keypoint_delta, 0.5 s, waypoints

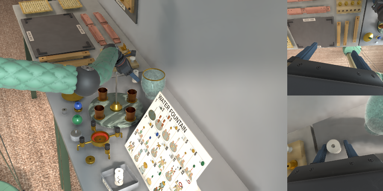R 19 1155 1776, 62 77 17, 27 0 -96, 54. L -346 708 2036, 0 100 0, 11 0 -99, 110. Base. Camera 1185, 3 58 81, 100 -5 0

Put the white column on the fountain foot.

R500501500511501462489501539 L500500500500500500500500500 B500500500
